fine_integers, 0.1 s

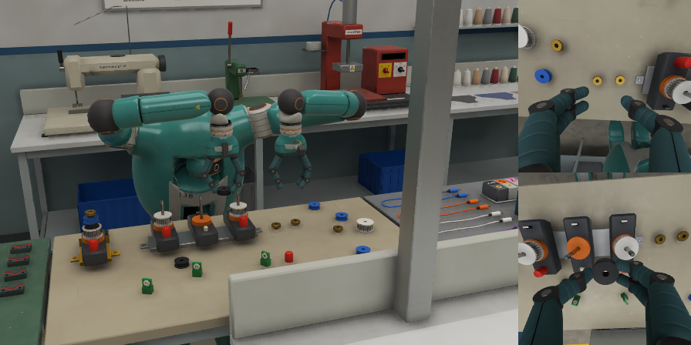R 472 4 154, 0 0 -100, 1 100 0, 29, tips 0 -24 145, 12 23 146, -12 23 146. L 453 205 135, 1 0 -100, 0 -100 0, 46, tips 0 32 146, 12 -30 147, -12 -31 147. Base. Camera 1867 -319 688, -90 28 -33, 30 96 -1
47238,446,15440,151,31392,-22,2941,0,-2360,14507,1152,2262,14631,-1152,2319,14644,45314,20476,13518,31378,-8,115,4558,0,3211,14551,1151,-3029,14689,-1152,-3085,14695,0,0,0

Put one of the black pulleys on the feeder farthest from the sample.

45850,3753,16053,144,31396,27,1446,0,-844,14006,1152,1029,14250,-1152,1132,14328,45294,25718,12670,31411,-10,95,4611,0,3230,14580,1152,-3068,14695,-1151,-3127,14724,-1,-9,0
